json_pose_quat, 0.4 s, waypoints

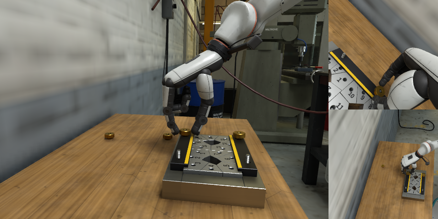R 569 11 74, 2 1 -100, 97 25 2, 16, tips 24 39 176, 23 89 178, 9 63 98, -14 59 88, -30 58 80. Base. Camera 520 618 243, 16 -97 -20, -99 -16 1
{"arm": {"position": [0.569, 0.011, 0.074], "rotation": [0.006, 0.612, 0.791, 0.011], "gripper": 0.016, "thumb": [0.024, 0.039, 0.176], "index": [0.023, 0.089, 0.178], "middle": [0.009, 0.063, 0.098], "ring": [-0.014, 0.059, 0.088], "little": [-0.030, 0.058, 0.080]}, "base": [0.000, 0.000, 0.000]}

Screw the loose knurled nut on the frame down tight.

{"arm": {"gripper": 0.011, "thumb": [0.022, 0.043, 0.176], "index": [0.023, 0.084, 0.178], "middle": [0.008, 0.062, 0.106], "ring": [-0.014, 0.057, 0.093], "little": [-0.030, 0.055, 0.085]}}
